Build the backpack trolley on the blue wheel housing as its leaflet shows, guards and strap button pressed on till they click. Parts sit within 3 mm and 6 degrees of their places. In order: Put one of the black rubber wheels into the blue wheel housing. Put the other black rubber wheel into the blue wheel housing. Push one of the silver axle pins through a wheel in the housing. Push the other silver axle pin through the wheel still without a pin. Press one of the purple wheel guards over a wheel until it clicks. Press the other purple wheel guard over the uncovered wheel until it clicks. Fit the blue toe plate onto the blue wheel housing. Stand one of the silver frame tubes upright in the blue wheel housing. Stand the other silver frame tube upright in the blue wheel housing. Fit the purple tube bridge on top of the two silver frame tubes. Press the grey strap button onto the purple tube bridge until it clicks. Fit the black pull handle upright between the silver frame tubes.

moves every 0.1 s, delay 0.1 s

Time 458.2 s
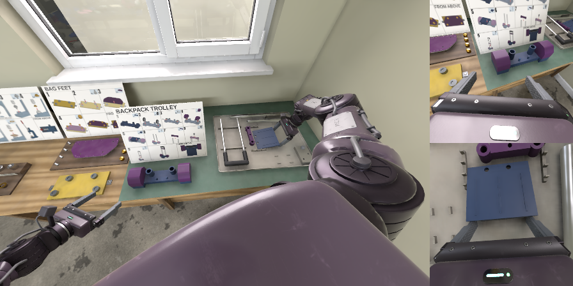C554 R593674386462592496492501600110e587569325 L396644289525557578595500469110e382556175 E470554

R500499499501500500460
hold
hold
hold
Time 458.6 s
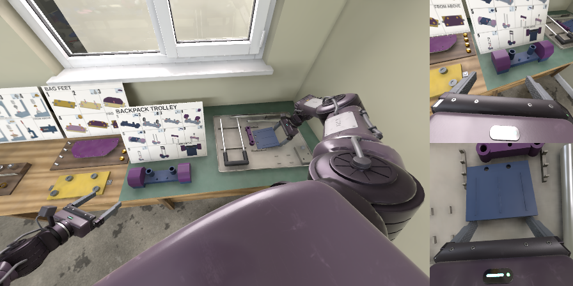C554 R593674386463593497492500600110e587569325 L396644289525557578595500469110e382556175 E470554

hold
R499498498500500500460
R499498498500500500490
R500499499500500500490
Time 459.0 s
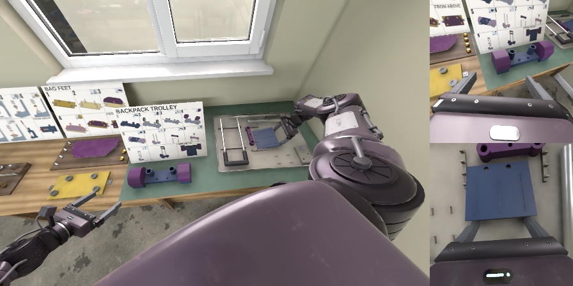C554 R593674386463593497492500600099e588568324 L396644289525557578595500469110e382556175 E470554

R500499499500500500490
hold
hold
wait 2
R500490499
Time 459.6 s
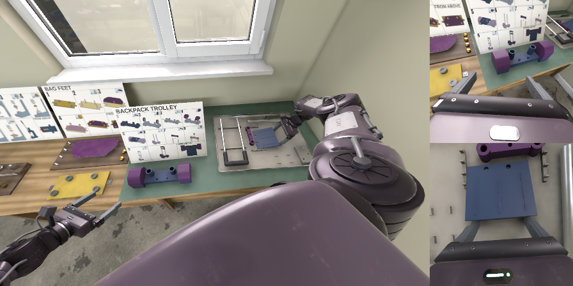C554 R593674386462593497492500600099e587569325 L396644289525557578595500469110e382556175 E470554

R498482498
R490476496501503503500
R479474491502505506500
R464475486503507509500
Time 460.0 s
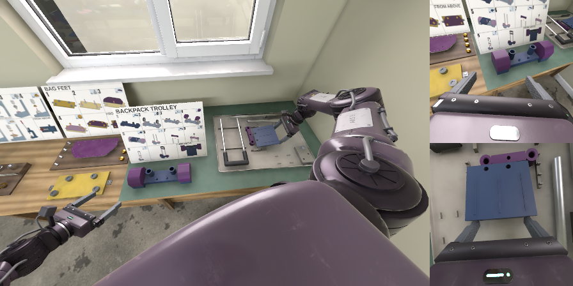C554 R590667385460592499495499600099e592563322 L396644289525557578595500469110e382556174 E470554

R451477483504510513500
R444478482504512515500
R442478480504513516500
R442479479503513516500
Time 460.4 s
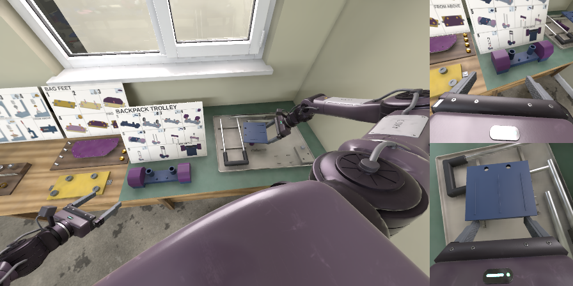C554 R569658378445583511511494599099e607554308 L396644289525557578595500469110e382556175 E470554

R442480478503514517500
R443481478502514517500e510495483
R444482477501514516500e506500487 Le500501500
R444482477500514515500
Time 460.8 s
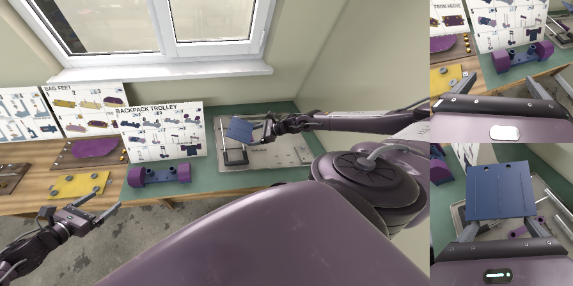C554 R544649369432568527533496594099e614549298 L396643289525557578595500469110e382556175 E470554

R445482477500514514500
R446485475498513512500
R446486475497513511500
R447486475497513510500
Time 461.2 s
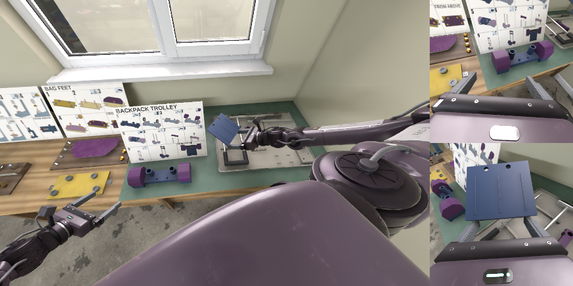C554 R520642360427555542553506585099e614550297 L396643289525557578595500469110e382556175 E470554

R448488474496513508500
R448489474495513506500e477516535
R449491472494513504500e468519540
R450493472494513502500
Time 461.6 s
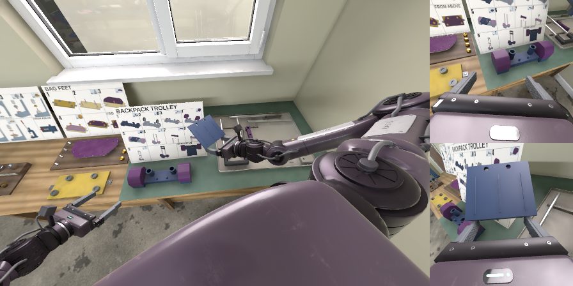C554 R496637348431550553568518571099e607556308 L396644289525557578595500469110e382556175 E470554

R451497470493513500500
R452499468493513497500
R454502466493513495500
R455506465493513494500
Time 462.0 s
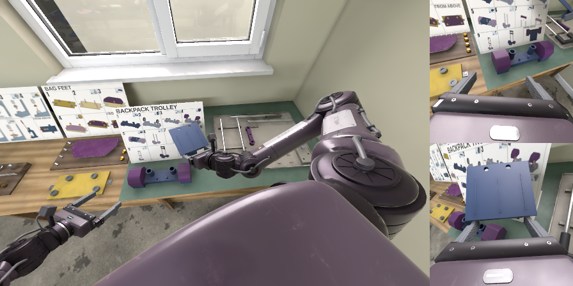C554 R475637335444558559581524553099e586568326 L396644289525557578595500469110e382556175 E470554

R457508463493513493500
R462512462493512492500
R466517461493511492500
R469523459494510492500
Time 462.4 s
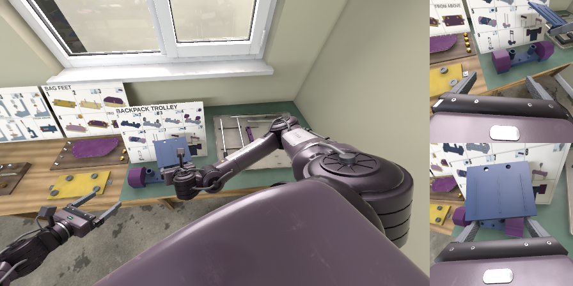C554 R456642319464570561592518534099e559591327 L396644289525557578595500469110e382556175 E470554

R471527458495510492500
R474530457495509491500
R476531457495509491500
R480531463496507493500
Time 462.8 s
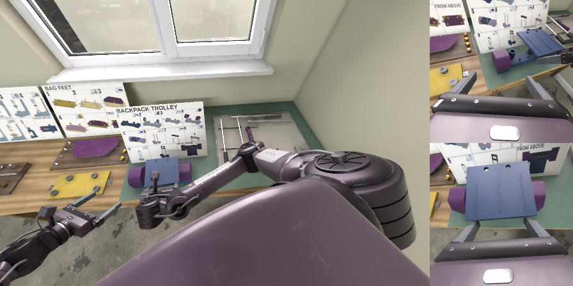C554 R444655301484579559598507518099e534606313 L396644289525557578595500469110e383556175 E470554

R485528471497505494500
R493523483
R499516494500501500500
R501509500
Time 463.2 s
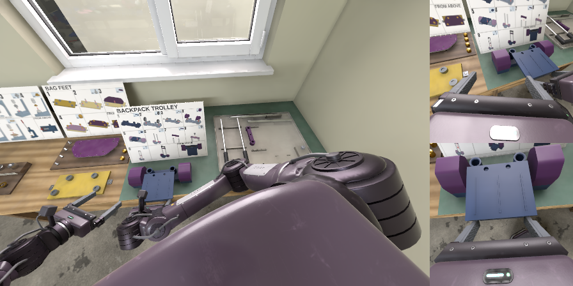C554 R438666291494582557599500511099e522612300 L397644289525557579595500469110e383556176 E470554

R501504500
hold
hold
hold
hold
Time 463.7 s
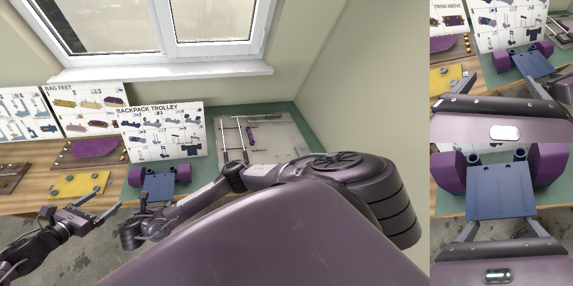C554 R438669291494582557599500510099e522612299 L397644289525557579595500469110e383556175 E470554

hold
hold
R502499501
R502499502
R502499501
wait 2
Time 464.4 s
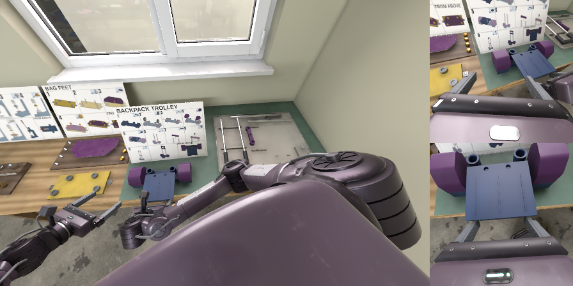C554 R438668291494582557599500510099e522612299 L397644289525557578595500469110e383556175 E470554

R501501500
R502504500
R502505499
R502504499501499500500
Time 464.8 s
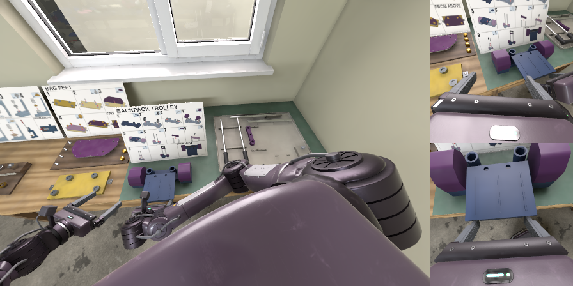C554 R438670291494582557599500510099e522613299 L397644289525557579595500469110e383556175 E470554

R501505499
R501506500500500500500
R501507500
R501507500
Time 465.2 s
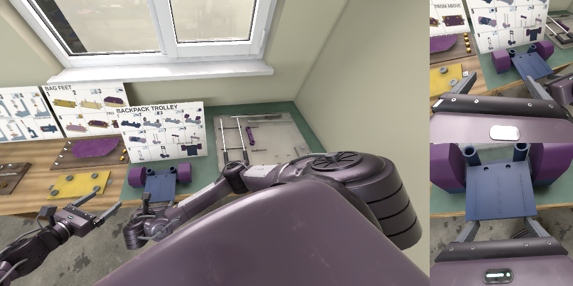C554 R438673291494582557599500511099e522613298 L397644289525557579595500469110e383556175 E470554

R501507499
R501506499
hold
R502500500
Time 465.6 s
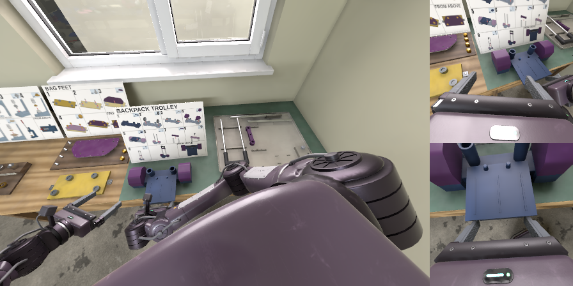C554 R438676291494582557599500511099e522613297 L397644289525557579595500469110e383556175 E470554

hold
hold
R501498500499500500500
R501497500498500500500
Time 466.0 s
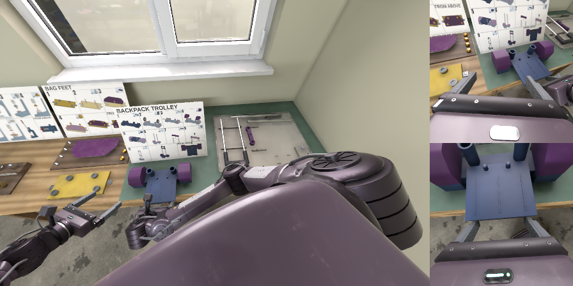C554 R438676291494582557599500511099e522613297 L397644289525557579595500469110e383556175 E470554

R501497503
R500498508
R500499511
R500499511
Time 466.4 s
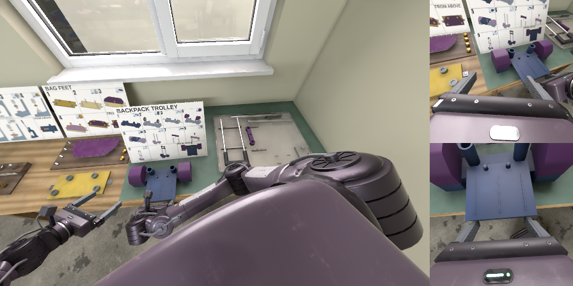C554 R438675293494583555599500511099e523614297 L397644289525557579595500469110e383556176 E470554

R500499511
R500499511
R500499511
R500499510
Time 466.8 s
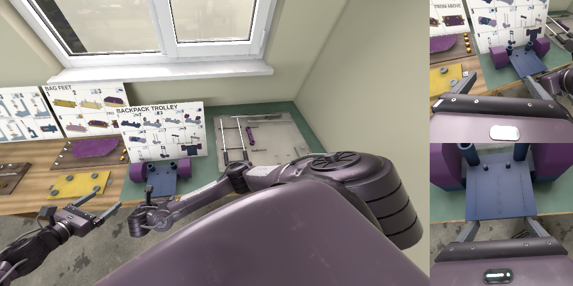C554 R438675298494583555599500511099e524614298 L397644289525557579595500469110e383556175 E470554

R500499508
R500499506501500500500
R501500503502500500500
R501501501502500501500
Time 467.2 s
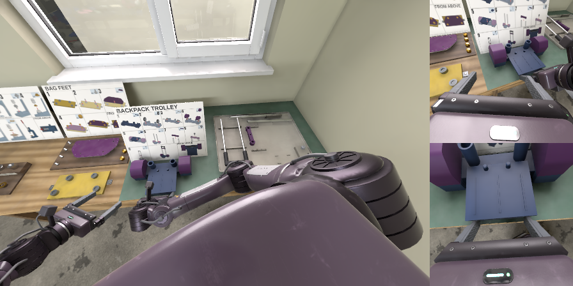C554 R437676301494583556599500511099e525614299 L397644289525557579595500469110e383556175 E470554

hold
hold
hold
R501500499
R501501499500500500511
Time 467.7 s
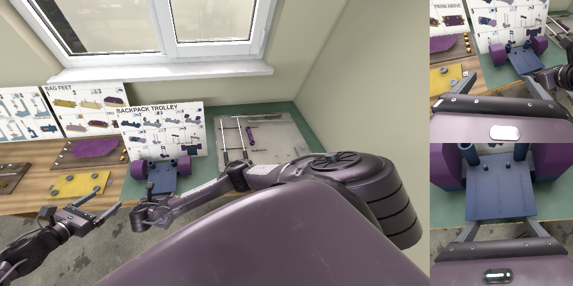C554 R437676302493582557599501511099e525613299 L397644289525557579595500469110e383556175 E470554

R501500499500500500500
hold
hold
hold
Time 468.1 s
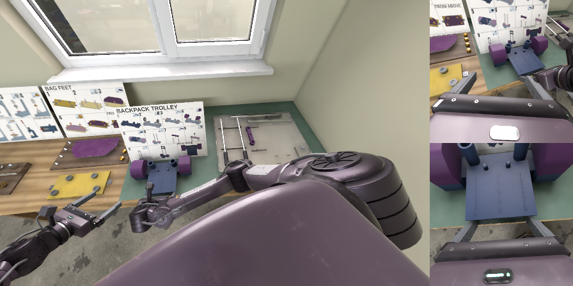C554 R437676301494582557599500511110e524613299 L397644289525557578595500469110e383556175 E470554

hold
R502493494
R503486487
R503480482
R503475481
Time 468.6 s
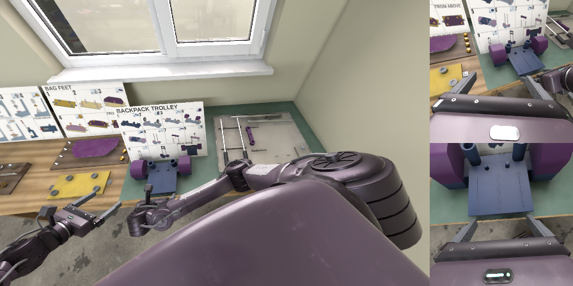C554 R438672298493582557599500511110e524613299 L397644289525557579595500469110e383556175 E470554

R502471487
R502471494
R502481499
hold
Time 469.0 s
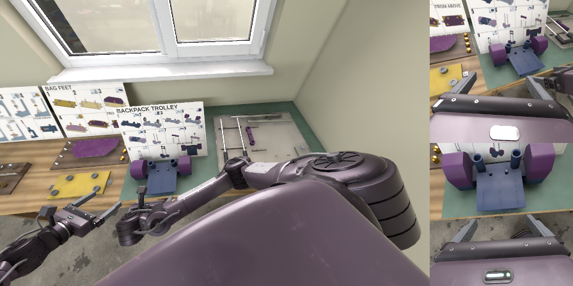C554 R438661293493582557599501511110e523612301 L397644289525557579595500469110e383556175 E470554

hold
hold
hold
hold
B501496504
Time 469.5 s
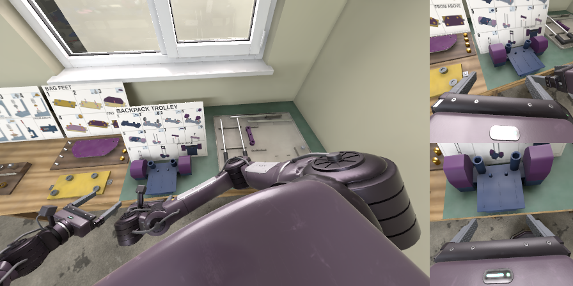C554 R438660293493582557599500511110e523611301 L397644289525557579595500469110e383556175 E470554

B503484515
B505469530
B508456542
B510450548
